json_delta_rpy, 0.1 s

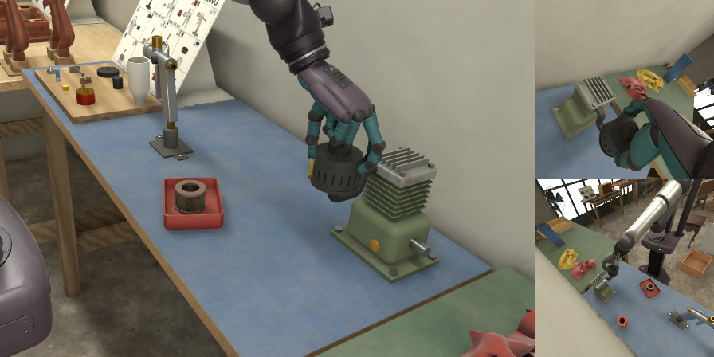R 561 -92 168, 1 0 -100, 35 -94 1, 60, tips 8 10 124, 26 84 125, 8 86 126, -10 43 55, -22 41 51. Camera 11 -554 507, 59 65 -48, 77 -63 8

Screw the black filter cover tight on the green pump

{"arm": {"position": {"x": 0.6, "y": 0.7, "z": 0.3}, "rotation": {"roll": -0.1, "pitch": -0.4, "yaw": 3.5}, "grip": 0.46, "thumb": {"thumb_x": 1.8, "thumb_y": 0.2, "thumb_z": -0.3}, "index": {"index_x": -0.5, "index_y": 1.1, "index_z": 0.1}}}
